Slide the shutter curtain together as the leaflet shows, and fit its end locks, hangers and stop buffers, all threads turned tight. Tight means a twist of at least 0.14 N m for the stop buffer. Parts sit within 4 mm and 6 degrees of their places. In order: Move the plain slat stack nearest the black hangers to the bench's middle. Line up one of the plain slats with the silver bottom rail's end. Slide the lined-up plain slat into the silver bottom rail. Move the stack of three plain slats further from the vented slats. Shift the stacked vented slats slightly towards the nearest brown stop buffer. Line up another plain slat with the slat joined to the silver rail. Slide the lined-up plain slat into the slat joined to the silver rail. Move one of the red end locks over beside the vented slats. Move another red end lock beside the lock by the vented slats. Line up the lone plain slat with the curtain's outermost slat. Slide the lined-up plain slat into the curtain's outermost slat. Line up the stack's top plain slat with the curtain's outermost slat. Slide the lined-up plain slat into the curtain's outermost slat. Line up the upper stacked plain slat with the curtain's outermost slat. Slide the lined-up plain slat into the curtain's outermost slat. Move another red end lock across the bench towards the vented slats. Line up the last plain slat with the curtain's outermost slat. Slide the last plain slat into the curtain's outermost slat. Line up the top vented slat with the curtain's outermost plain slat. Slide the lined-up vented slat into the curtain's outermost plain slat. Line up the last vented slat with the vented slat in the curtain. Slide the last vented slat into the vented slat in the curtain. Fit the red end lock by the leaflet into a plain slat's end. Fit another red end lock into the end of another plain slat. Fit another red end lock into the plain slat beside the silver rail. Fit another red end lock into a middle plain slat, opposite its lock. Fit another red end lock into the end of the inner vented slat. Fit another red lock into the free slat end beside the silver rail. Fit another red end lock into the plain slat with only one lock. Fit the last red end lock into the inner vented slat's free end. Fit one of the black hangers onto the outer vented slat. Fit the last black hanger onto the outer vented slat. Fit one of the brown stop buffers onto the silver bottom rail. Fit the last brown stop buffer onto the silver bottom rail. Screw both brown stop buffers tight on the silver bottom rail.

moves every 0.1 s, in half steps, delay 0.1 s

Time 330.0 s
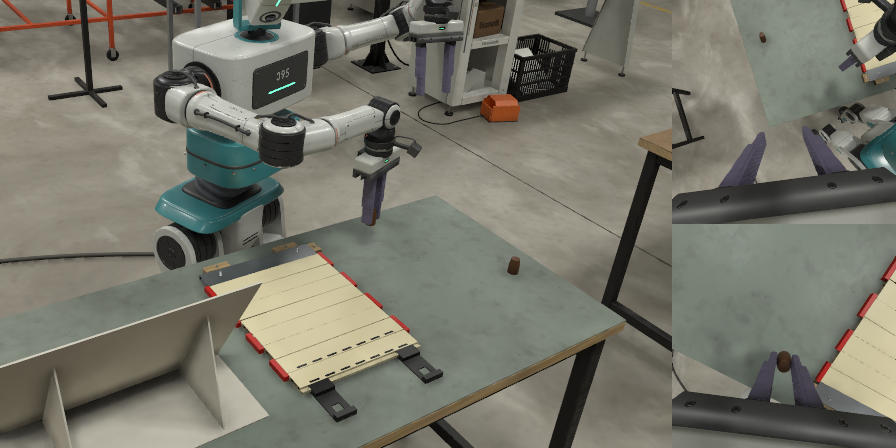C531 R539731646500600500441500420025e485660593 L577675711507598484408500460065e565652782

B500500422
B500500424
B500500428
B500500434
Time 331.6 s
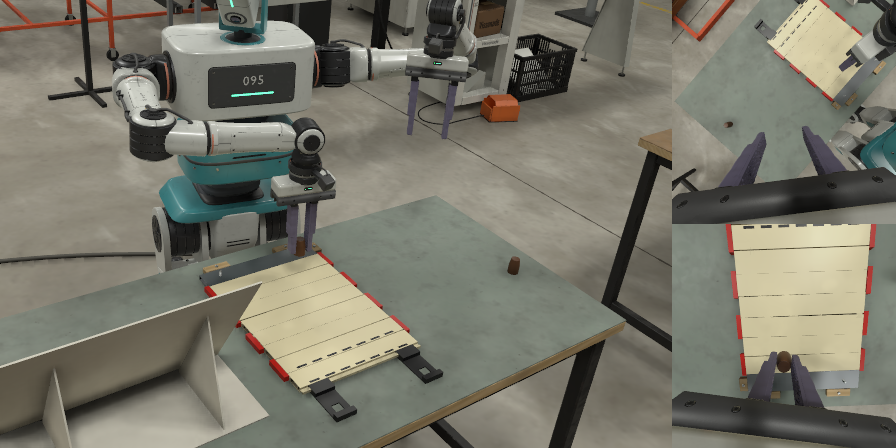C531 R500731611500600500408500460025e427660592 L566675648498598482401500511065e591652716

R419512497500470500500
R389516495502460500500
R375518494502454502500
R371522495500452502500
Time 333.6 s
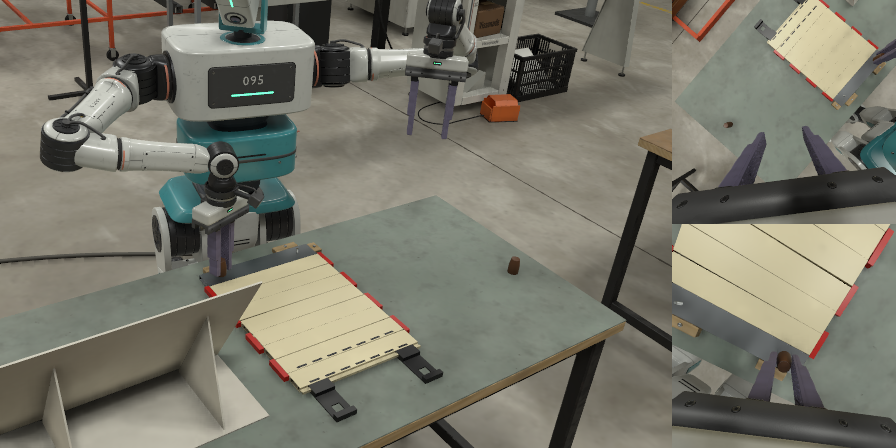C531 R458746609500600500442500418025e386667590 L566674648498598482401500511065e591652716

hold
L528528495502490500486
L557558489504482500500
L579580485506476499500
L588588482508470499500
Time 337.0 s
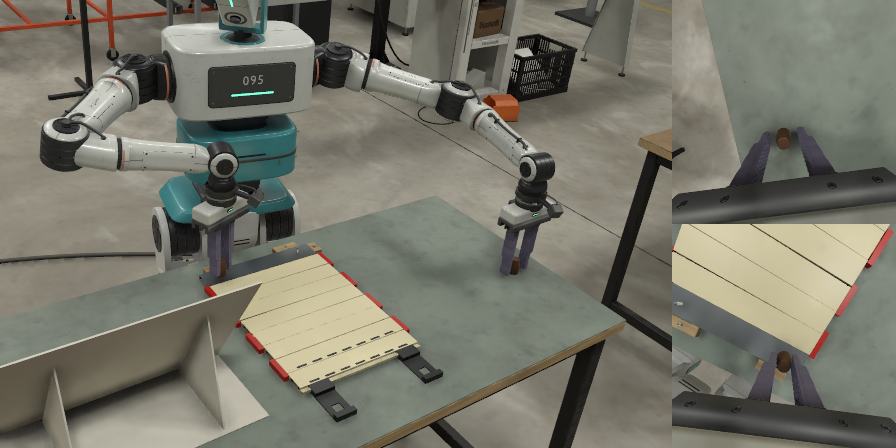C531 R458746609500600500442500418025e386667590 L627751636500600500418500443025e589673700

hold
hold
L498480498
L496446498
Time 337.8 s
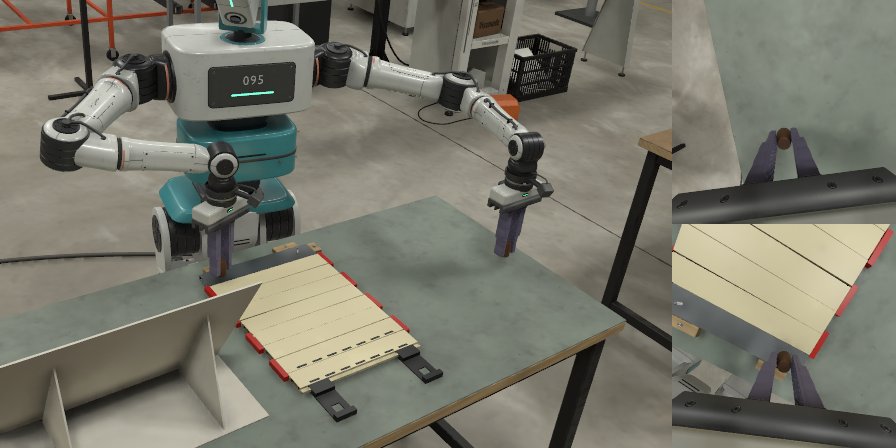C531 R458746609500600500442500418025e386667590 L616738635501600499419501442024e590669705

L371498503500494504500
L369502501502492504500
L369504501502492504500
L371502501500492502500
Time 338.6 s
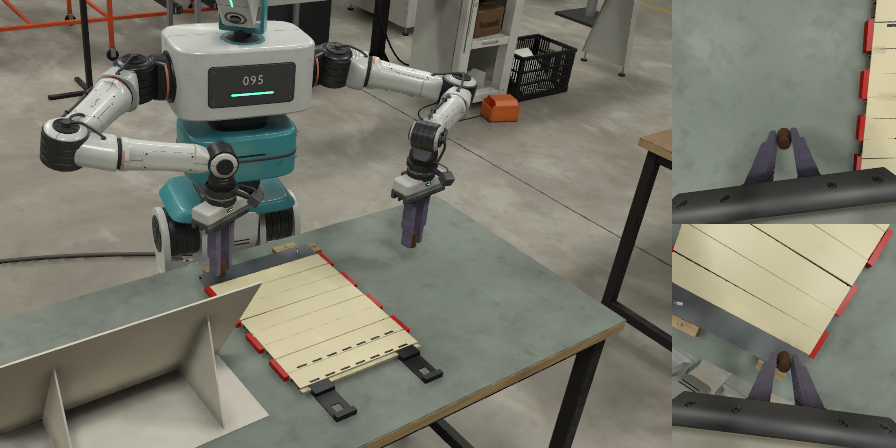C531 R458746609500600500442500418025e386667590 L557737636501600499426500433024e590670704

L371500501502494502500
L371502501502494502500
L371502501500494502500
L371502503500494502500
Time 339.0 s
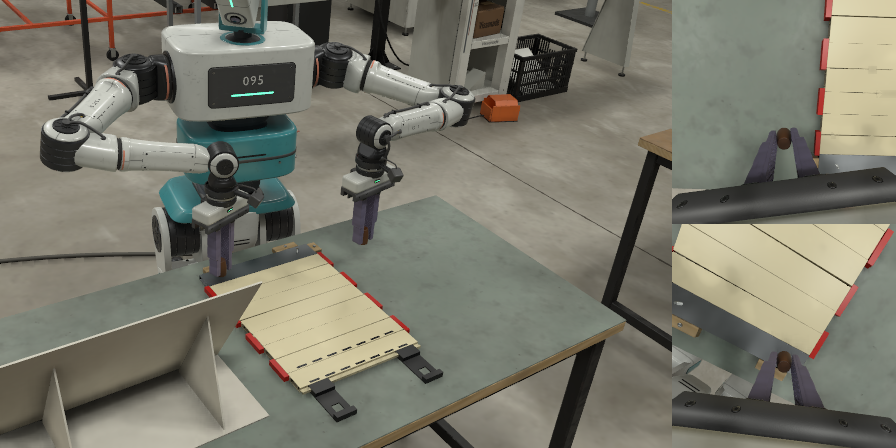C531 R458746609500600500442500418025e386667590 L529737637501600500429500429024e585674686

L373502503500492502500e448514401
L377502500500492502500
L397510500500494502500
L432526502
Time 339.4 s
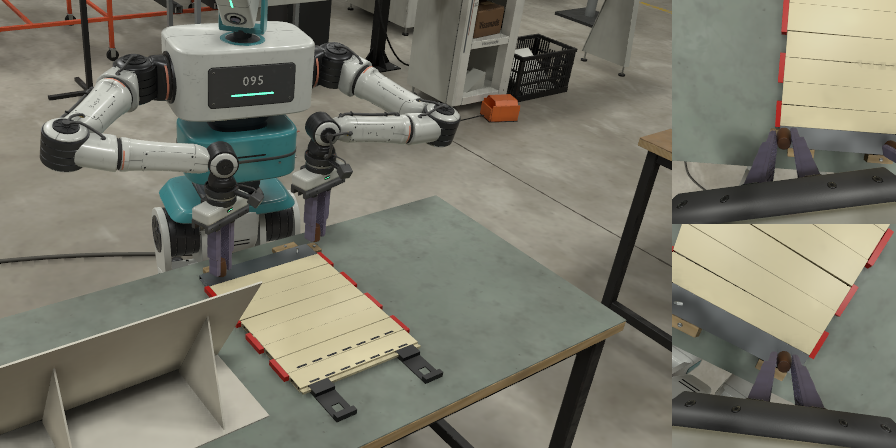C531 R458746609500600500442500418025e386667590 L503738637501600500433501426024e572678666

L466528500
L488514499
L498504500
hold
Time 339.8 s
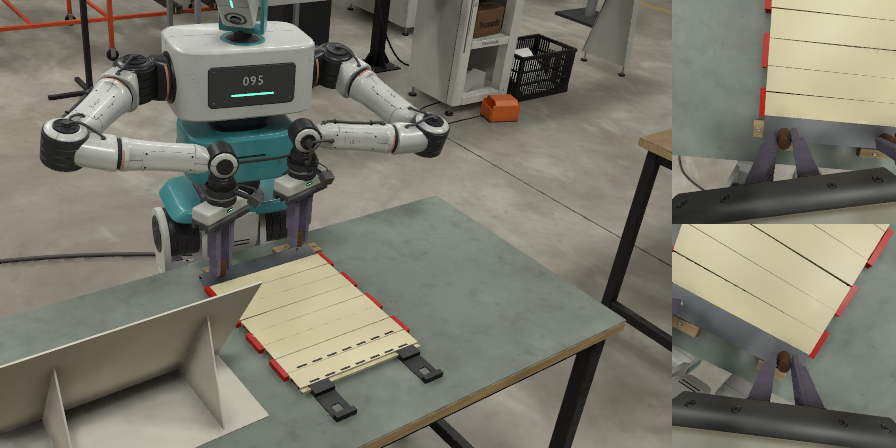C531 R458746609500600500442500418025e386667590 L499742637500600500433500425024e569681663

hold
hold
L502506498
L502512498
L502514500
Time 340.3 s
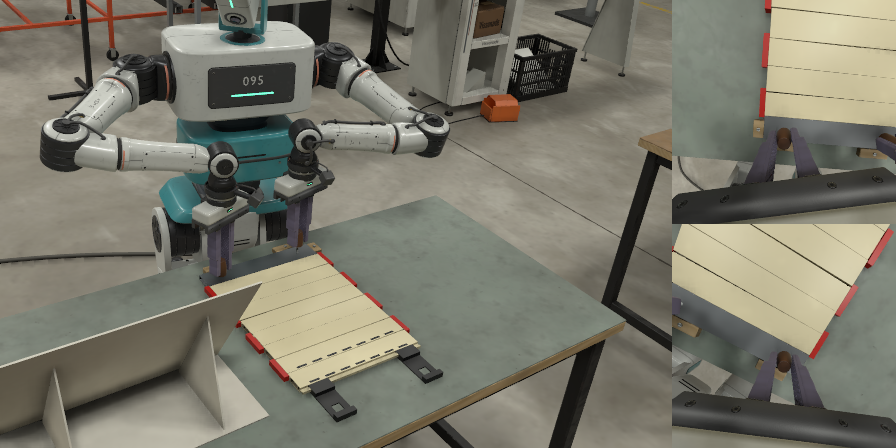C531 R458746609500600500442500418025e386667590 L499743637500600500433500425024e569681664

L502514500
L500516500
L500514500498498500500
L500508500
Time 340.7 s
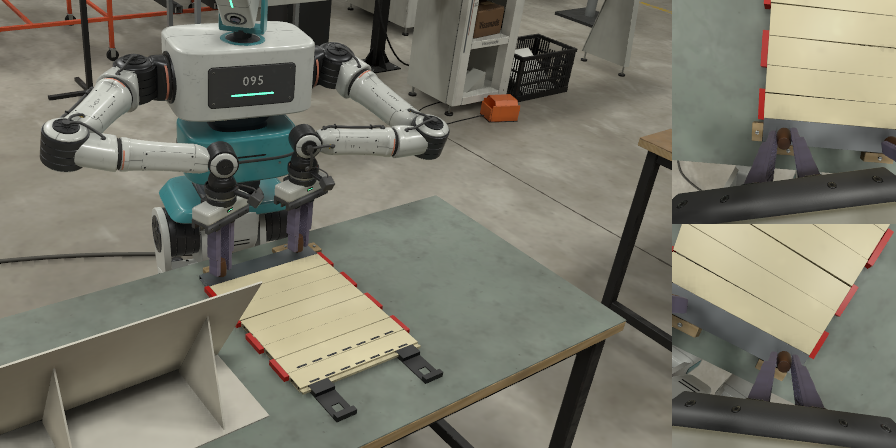C531 R458746609500600500442500418025e386667590 L499746637500600500433500425024e569683664

L500502500500500500500
hold
hold
R502504502500530500500 L500502502500530500500
R502504504500562500500e504502500 L500502502500562500500
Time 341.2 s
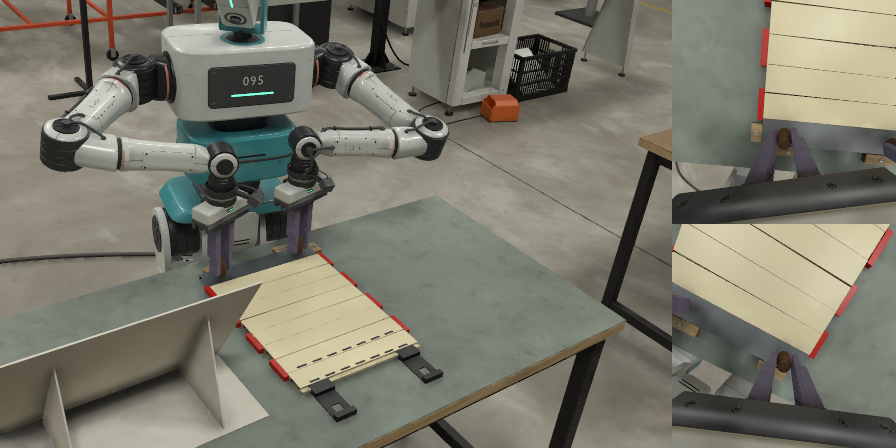C531 R458746609500600500440500420025e386668590 L499747637500600500432500427024e569683664

R502504504500588500500 L500502502500586500500
R500504504500602498500 L500502502500600500500
R500504504500610498500 L500502502500606500500e501478494
R500504504502612500500 L500502502500608500500
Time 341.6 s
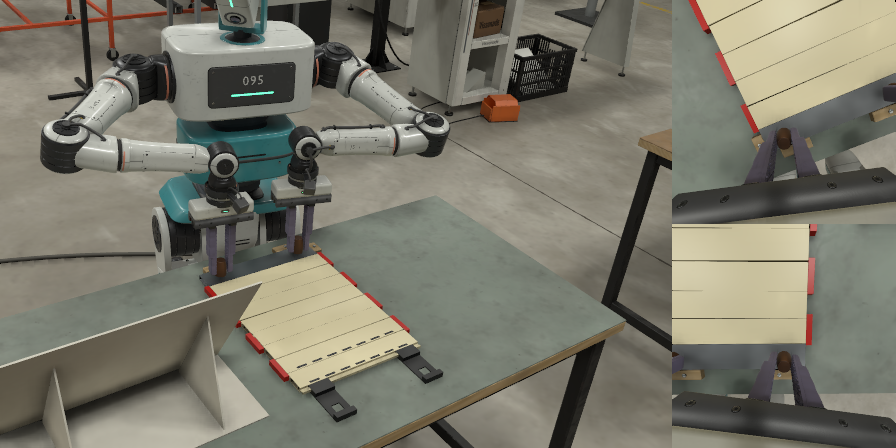C531 R458746609500600499403500475025e386669590 L499747637500600500401500485024e570679663

R500504504502612500500 L500502502500608500500
R500504504502610500500e498512502 L500502502500608500500
R500504504502610498500 L500502502500608500500
R500504504500612498500 L500504502500608500500
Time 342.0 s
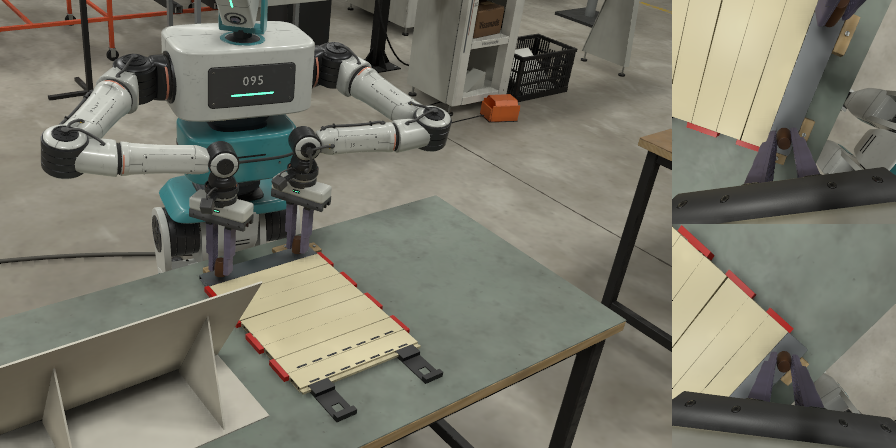C531 R458746609500600500417500555025e385672591 L499747637500600500422500562024e570675662

R500504504500612500500 L500504504500608500500e497482494
R500504504502612500500 L500504504500608500500
R500504504502612498500e498512504 L500504504500610500500
R500504504500612500500 L500504504500610500500
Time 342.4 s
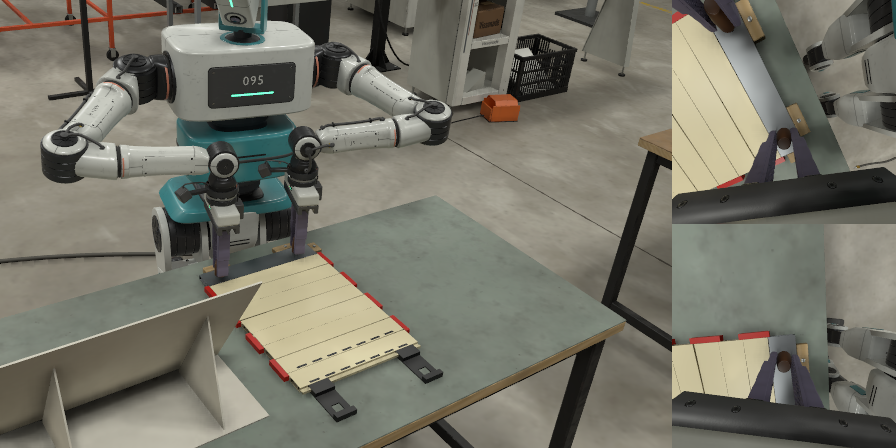C531 R458746609500600500485500599025e385674591 L499747637500600500492500600024e570671661

R500504504502612500500 L500504504500608500500
R502504504502612498500 L500504504500608500500
R503504506500610500500 L500504504500608500500
R503504506500610500500e502512502 L500504504500608500500e497482494
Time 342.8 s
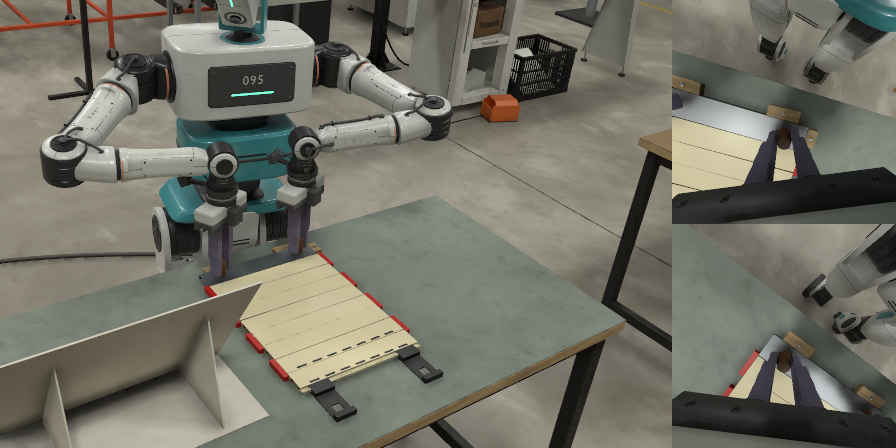C531 R458746609500600500564500577025e385678592 L499747637500600500567500574024e569668660

R503504506502612498500 L500504504500608500500
R503504506502612498500 L500504504500608500500
R503504506502612500500 L500504504500608500500
R502504504502612500500 L502504504500608500500
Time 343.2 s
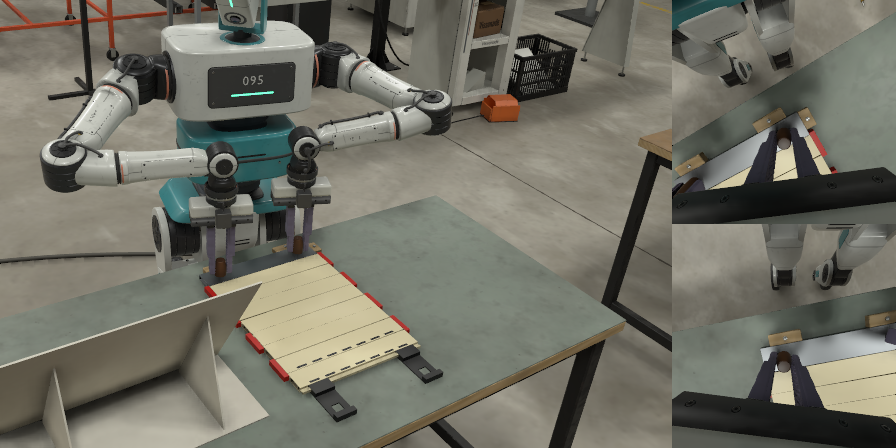C531 R458746609500600499600500505025e385681593 L499747637500600500600500502024e569665660

R504504504500610498500e500514504 L502504504500608500500
R504504504500608498500 L502504504502606500500
R504504504502596498500 L502504504502594500500
R504504504502576498500 L502504504500574500500e498486496
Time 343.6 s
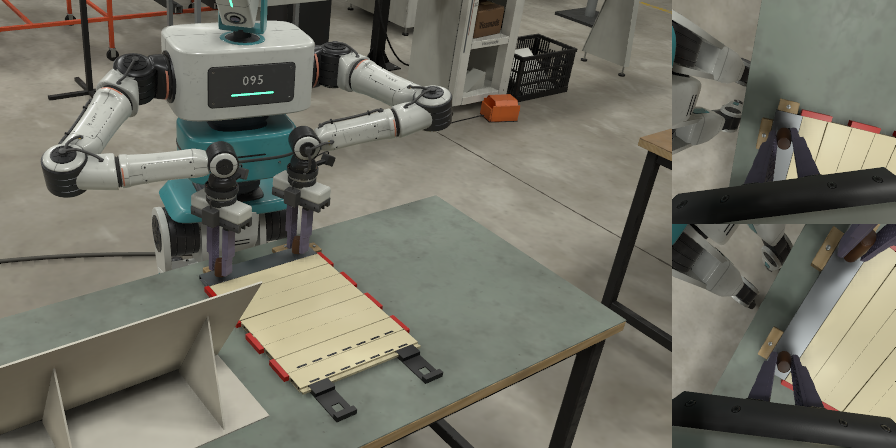C531 R458746609500600499572500431025e384684594 L499747637500600499571500430024e569662660

R504504504502544500500 L502504504502542500500
hold
hold
hold
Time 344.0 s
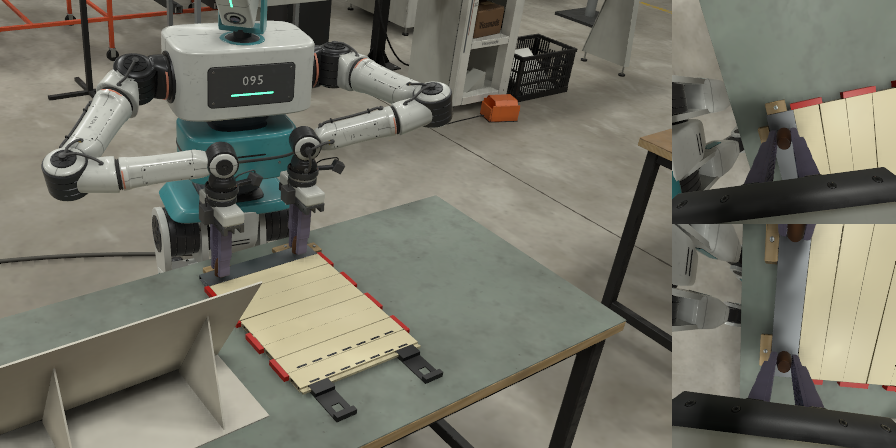C531 R458746609499600500551500414025e385685594 L499747637500600499551500414024e569661659

R500500500500500500500 L500500500500500500500
hold
hold
hold
R502500500500500500510 L502500500500500500511
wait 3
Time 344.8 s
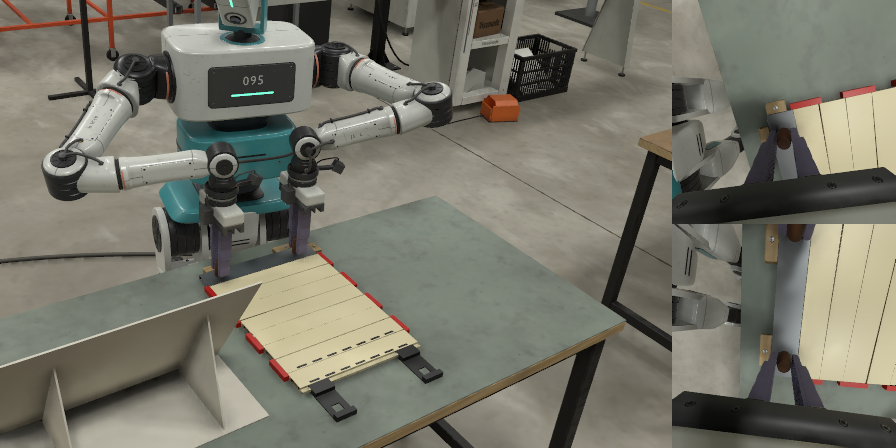C531 R458746609500600500551500414025e385685594 L499747637500600499550500414024e569661659

hold
hold
R500502500500488500500 L498500500500488500500
R500502502500458500500 L498502500502458500500
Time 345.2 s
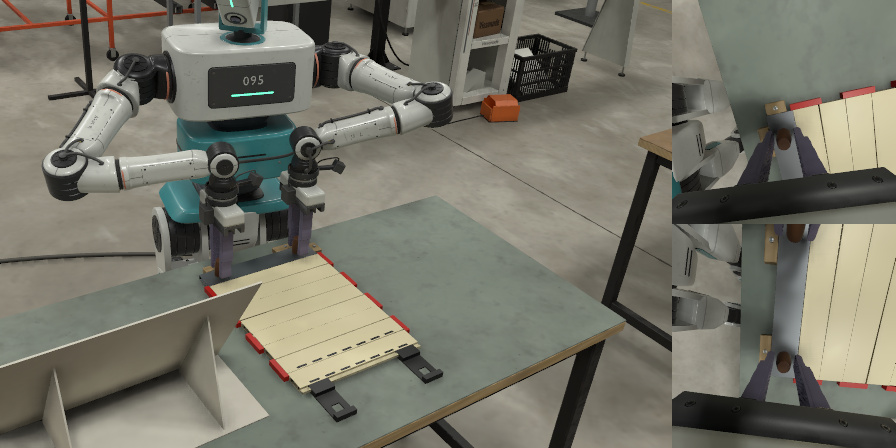C531 R458746609500600500552500415035e385685594 L499747637500600499551500414035e569661659

R500502502502428500500 L498504500502428500500
R500502500502404500500 L500502500500402498500
R500502498500390500500 L500500500500388498500
R500500500500384498500 L500500500500384500500e500512502
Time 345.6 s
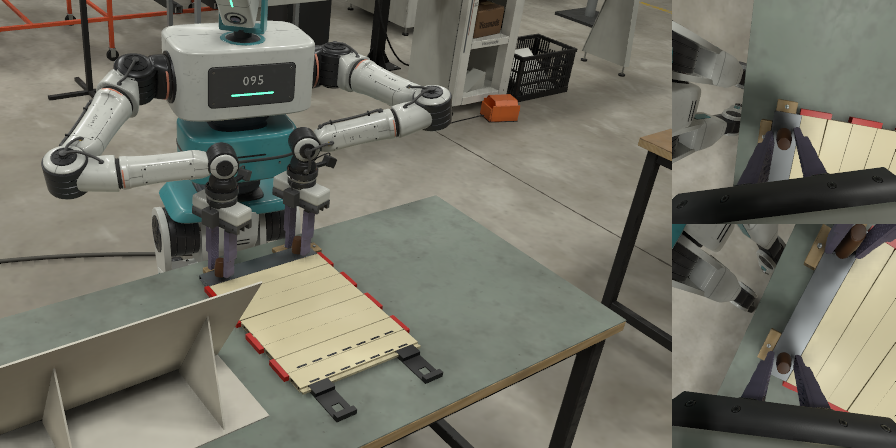C531 R458747609500600500591501458035e385683593 L499747637501600500591500458035e568664659

R500500500500384498500 L502502500500384500500
R500500500500384500500 L500500500500384500500
R500500500500384500500e501478494 L500500500500384500500
R500500500500384500500 L500502500500384500500
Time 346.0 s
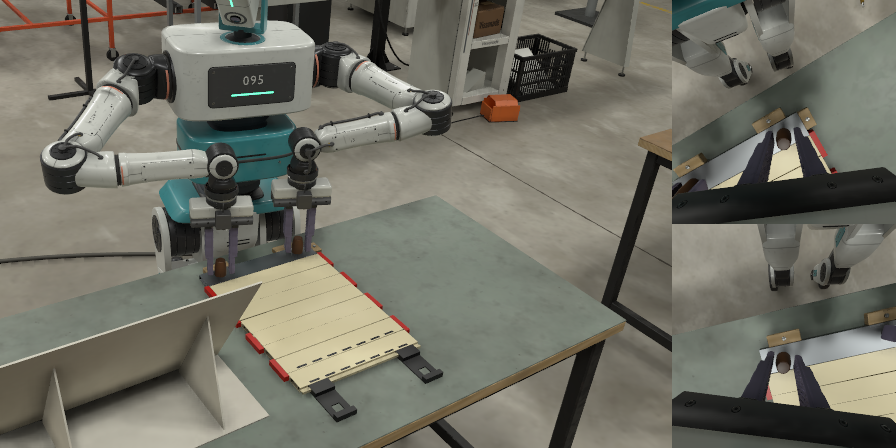C531 R458747609500600500590500543035e385679592 L499747637500600501590500543035e569667660

R500500500500384500500 L500500500500384500500e502510504
R500500500500382500500 L500500500500382498500
R500500500500382500500 L500500500500382498500
R500500500500384500500 L498500500500384500500
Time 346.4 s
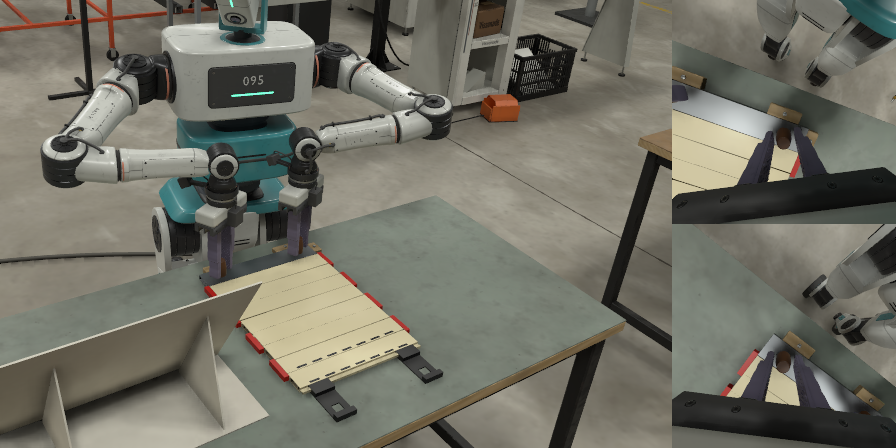C531 R458747609500600500523500597035e385676592 L499747637500600500524500597035e569670661

R500500500500384500500 L500500500500384500500
R500500500500384500500 L500500500500384500500e500514504
R500500500500384500500 L500502500500384500500
R500500500500384500500 L500500500500384500500
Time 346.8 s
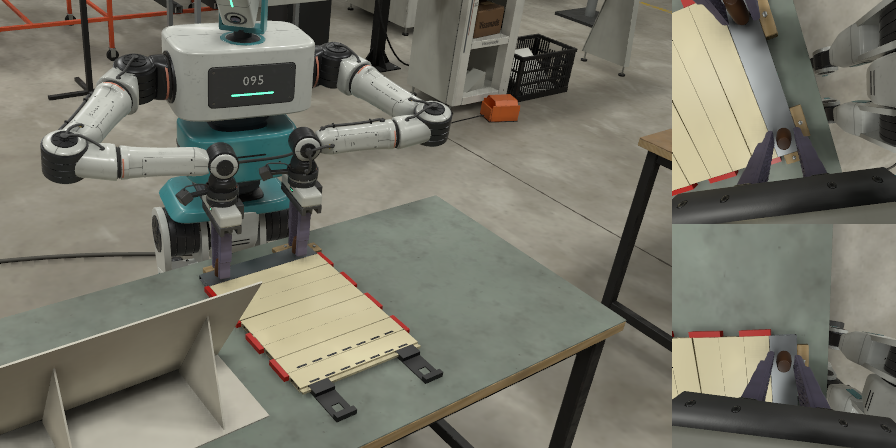C531 R458747609500600500440500580035e385673591 L499747637500600500441500580035e570674662

R500500500500384500500e506482497 L500500500500384500500
R500500500500384502500 L500500500500384500500
R500500500500382502500 L500500500500382500500e500516504
R500500500500382500500 L500500500500382500500
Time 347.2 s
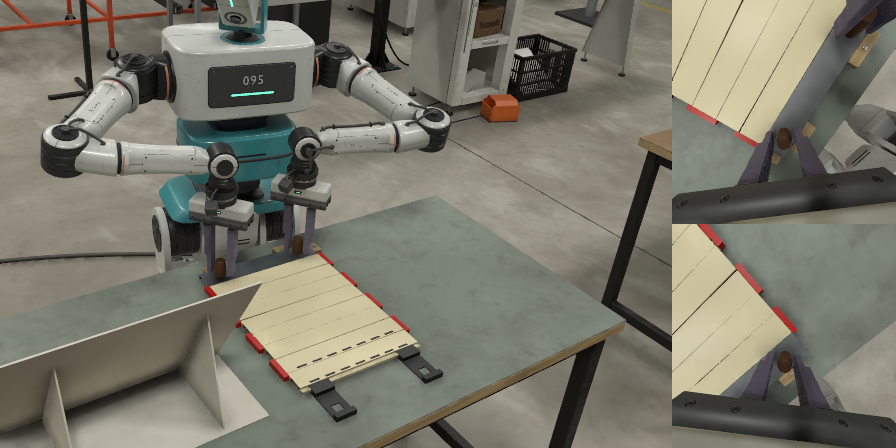C531 R458747609500600500400500505035e386670590 L499747637500600500400500505035e570678663

R500500500500384500500 L500500500500384500500
R500500500500384500500 L500500500500384500500
R500500500500384500500 L500502500500384500500e499520506
R500500500500384500500 L500500500500384500500
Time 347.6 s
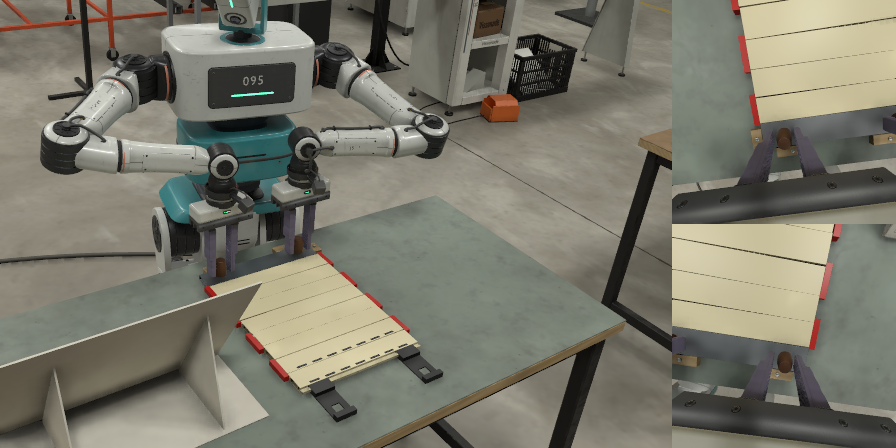C531 R458747609500600500433500426035e386668590 L499747637500600500433500426035e569683664

R500500500500390502500 L498500500500390500500
R500500500500406502500e506488497 L500500500500406500500
R500500500500430500500 L500500500500430500500
R500500500500464500500 L500500500500464500500
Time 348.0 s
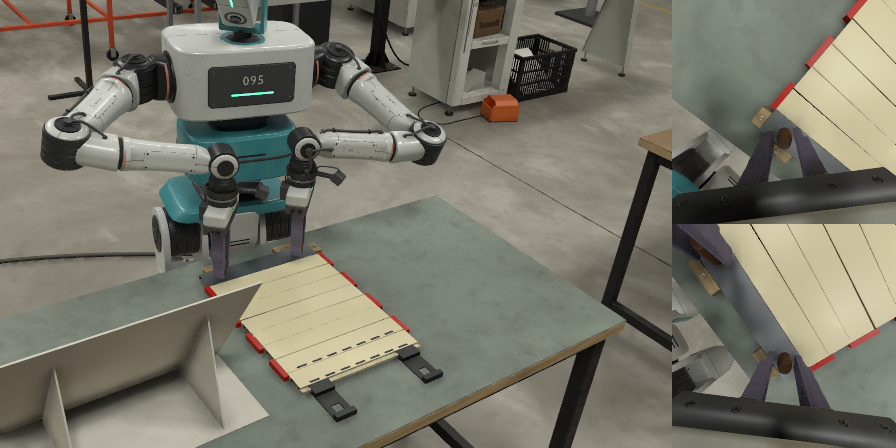C531 R458747609500600500502500400035e387666590 L499747637500600500502500400035e568688665

hold
hold
R500500500500502500473 L500500500500502500472
hold
hold
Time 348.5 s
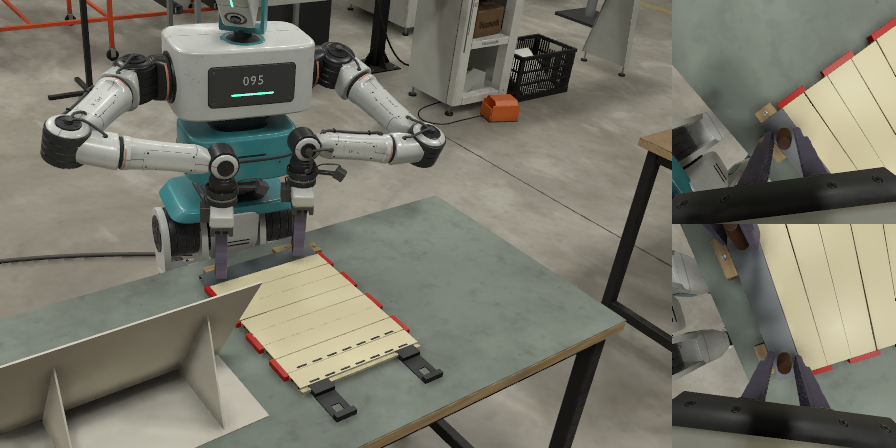C531 R458747609500600500512500401035e387665590 L499747637500600500511500401035e568688665

hold
hold
hold
L500500500500502500500
R500500502500524500500 L502500502498526500500e504488500
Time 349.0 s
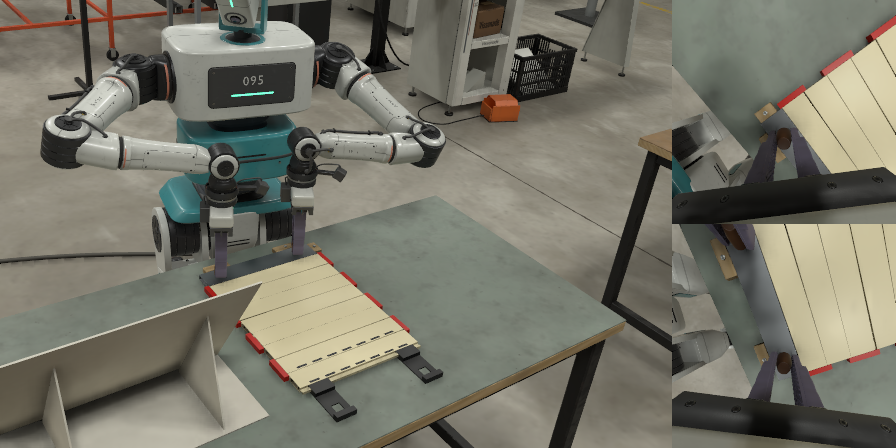C531 R458747609500600500511500401025e387665590 L499747637500600500511500401025e568688665

R502500502500558500500 L502500502498556500500
R502500502500586500500 L502502504500586500500
R502500500500606500500 L502502504500606500500
R502500500500616500500e498506500 L502502504500616500500e505474495
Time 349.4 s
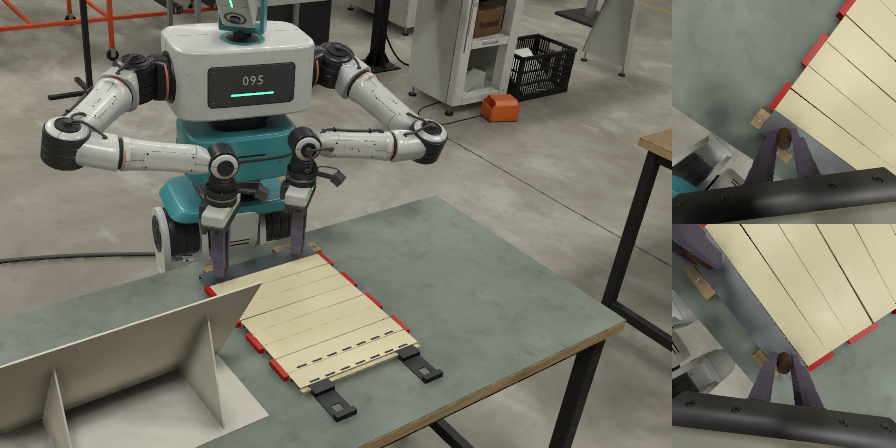C531 R458747609500600500464500407025e386667590 L499747637500600500463500407025e569684665

R500500500500618500500 L502502504500618500500
R500500500500616500500 L502502504500618500500
R500500500500616500500 L502502504500618500500
R500500502500618500500 L502502504500618500500
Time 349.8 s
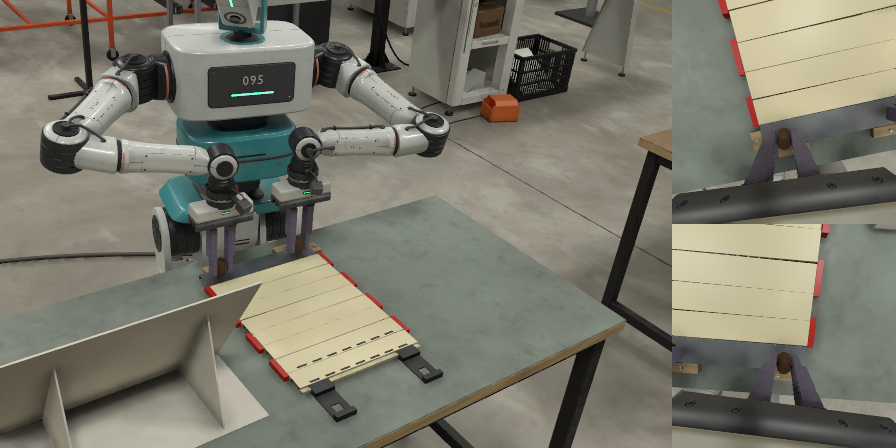C531 R458747609500600500405500469025e385670590 L499747637499600500405499469025e570679664

R500500502500618500500 L502502504500618500500e501474494
R498500502500616500500 L502502504500618500500
R498500502500616500500e498508502 L502502504500618500500
R498500502500618500500 L502502504500616500500
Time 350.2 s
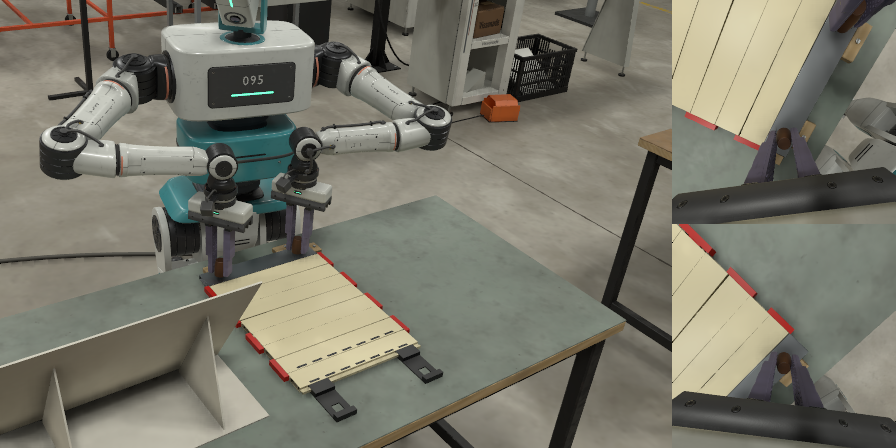C531 R457747609500600500410500544025e385672591 L499747637499600500411499545025e570675663

R498500504500618500500 L502502504500616498500
R498500504500616500500 L502502504500618498500
R498500504500616500500 L502502504500618498500
R500500504502616500500e500510502 L502502504500618498500e497478494
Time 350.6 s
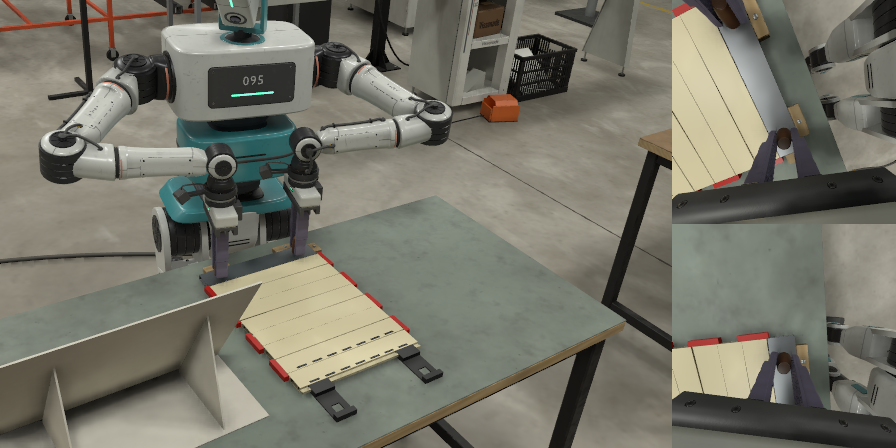C531 R457747609500600500488500599025e384676592 L499747637499600500488500599025e570671661

R500500504502616500500 L502502504500618500500
R500500504502618500500 L502502504500618500500
R500500504502618500500 L502502504500618498500
R500500504500616500500 L502502504500618498500
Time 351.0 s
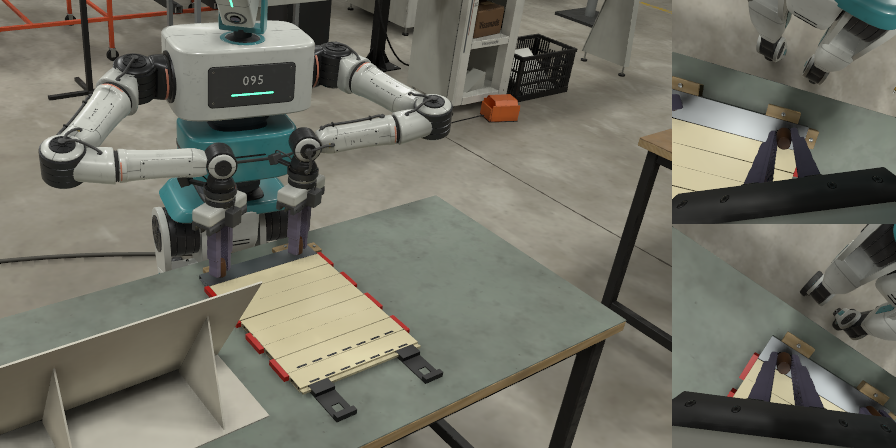C531 R457747609500600500569500572025e384679592 L499747637500600500569500572025e569667660

R502500504500616500500e502512502 L502502504500618500500e498480496
R502500504502618500500 L502502504500618500500
R502500504502618500500 L502502504500618500500
R502500504500616500500 L502502504500618500500
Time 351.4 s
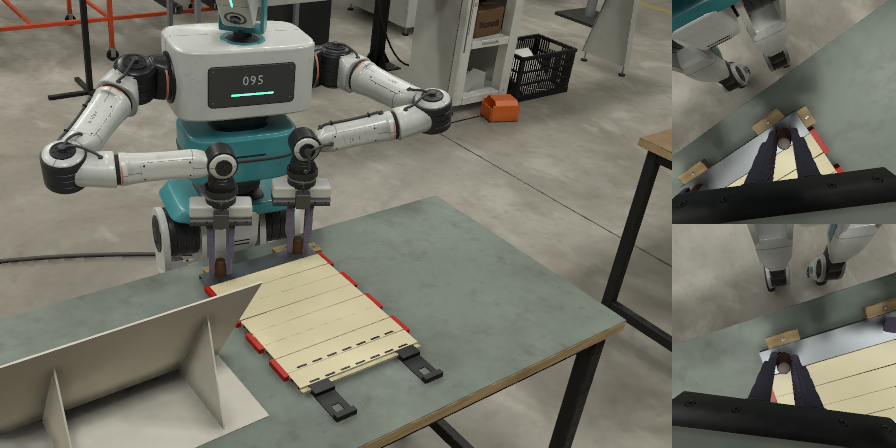C531 R458747609500600500600500492025e384682593 L499747637500600500600500492025e569664659

R502500504500614500500 L502502504500618498500
R502500504500602500500 L502502504500604498500
R502500504502584500500e500508502 L502502504500586500500
R502500504502552500500 L502502504502554500500
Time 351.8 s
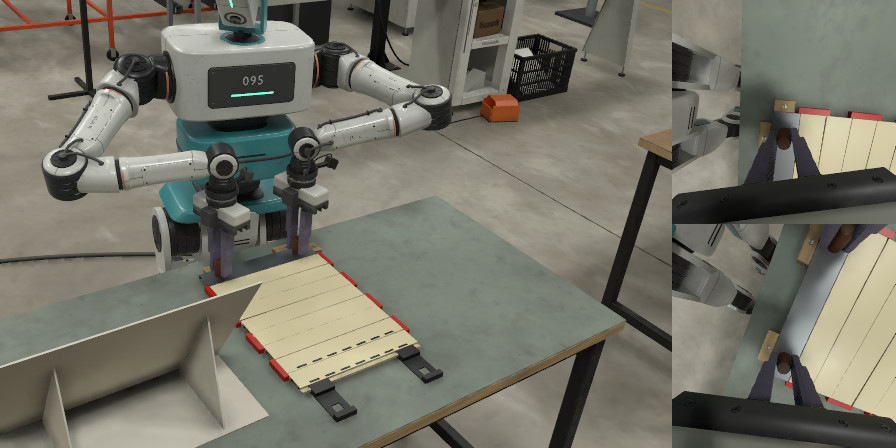C531 R458747609500600499564500423025e385685594 L499747637500600499563499423025e569662659

R502500504500520500500
hold
hold
R500500500500500500500
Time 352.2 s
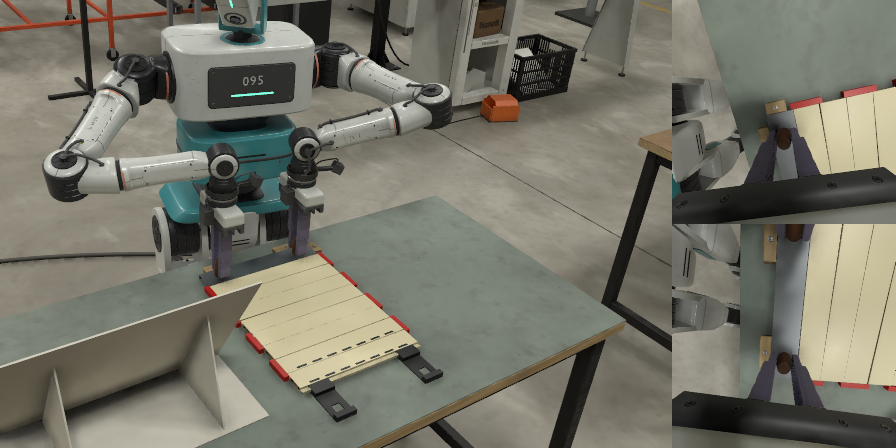C531 R458747609500600500550500414025e385685594 L499747637500600500550500413025e569661659

hold
hold
hold
R500500500500500500510 L504502504500500498510
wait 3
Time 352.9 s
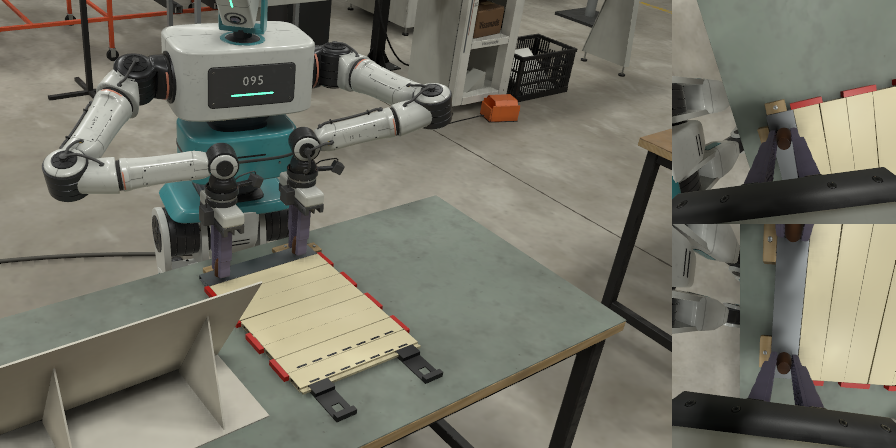C531 R458747609500600500550500413035e385685594 L499748637500600499550499413034e569661659

hold
R500500500500478500500 L498500498500480500500
R498500498500448498500 L498500496500450500500
R498500498502420498500 L498500498500420500500
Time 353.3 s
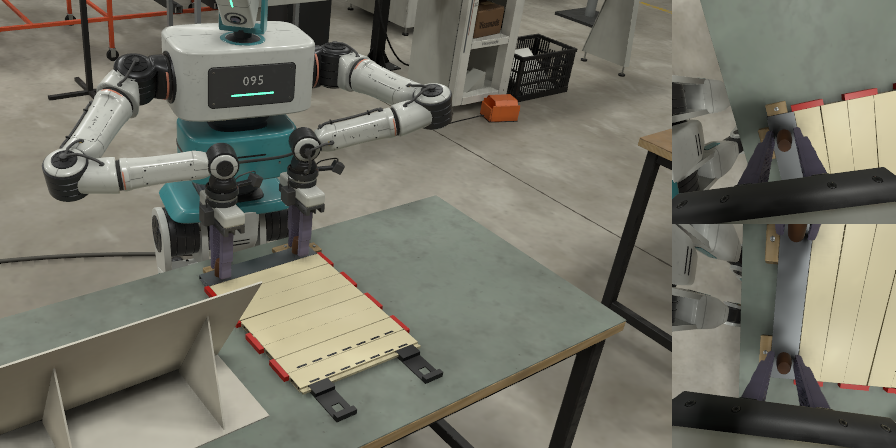C531 R458747609500600500560500420035e384685594 L499748637500600500559499420035e568662659

R498500498500398500500 L498500500500398500500
R500500498500386500500 L500500498500386500500
R500500500500384500500 L502500500500384500500e500510502
R498500500500384500500 L500500500500384500500
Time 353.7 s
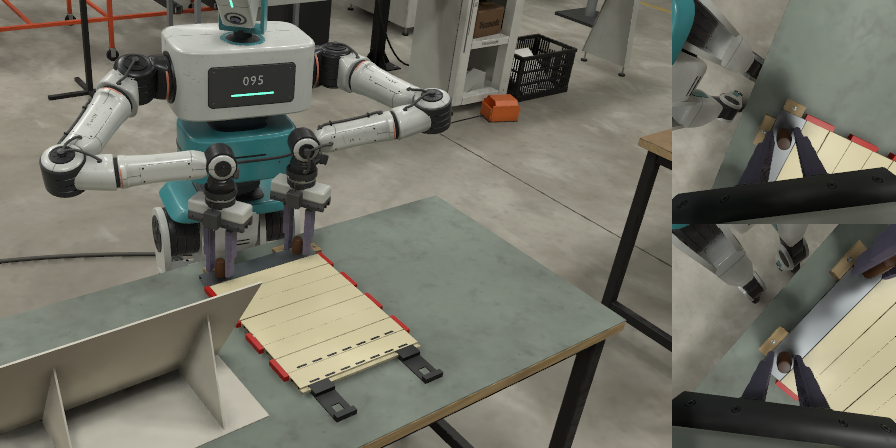C531 R458747609500600500599500485035e384682593 L499748637501600500599500484035e569665659

R500500500500384500500e501478494 L498500500500384500500
R500500500500384500500 L500500500500384500500
R502500500500382500500 L502500500500384500500
R500500500500382500500 L500500500500382500500
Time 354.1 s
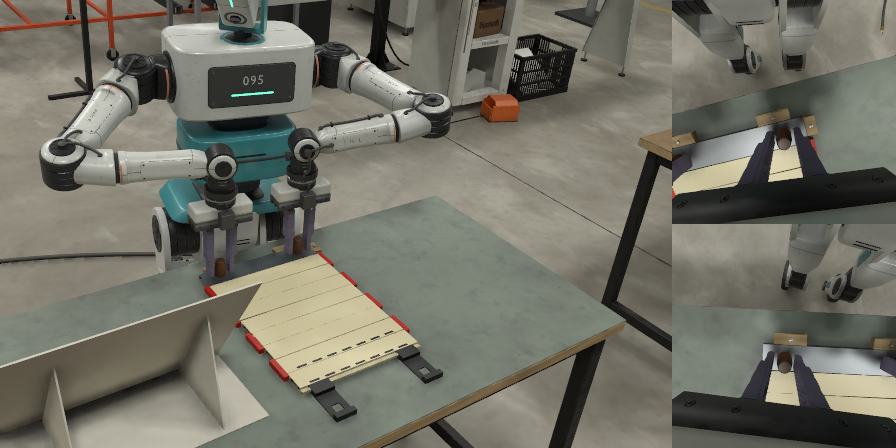C531 R457747609500600500582500558035e384678592 L499748637500600500582500557035e569668660

R500500500500384500500 L500500500500382500500e498514502
R500500500500384500500 L500500500500384500500
R500498500500384500500 L500500500500384500500
R500500500500384500500 L500500500500384500500
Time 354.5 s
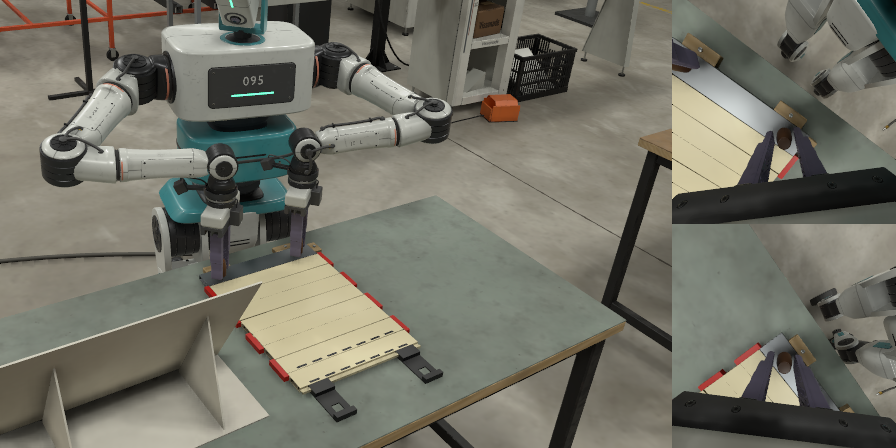C531 R457747609500600500507500600035e385676592 L499748637500600500508500600035e570671661

R500500500500384500500e500480496 L498500500502384500500e500512502
R500500500502384500500 L500500500502384500500
R500498500500384500500 L500500500500384500500
R500500500500384500500 L500502500500384500500
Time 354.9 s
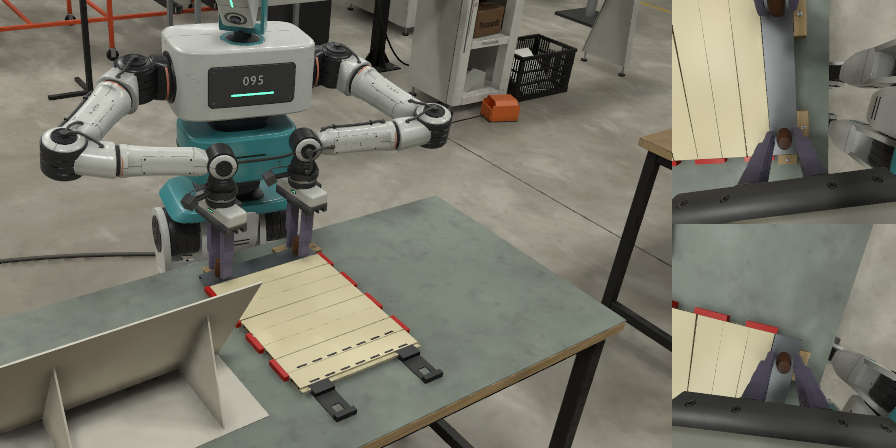C531 R457747609500600500420500561035e385672591 L499748637499600500421499561035e570676663

R500500500500382500500 L500500500500382500500
R498500500500382502500 L500500500500382500500
R500500500500384500500 L500500500500384500500e496516502
R502500500500384500500e506484497 L500500500500384500500
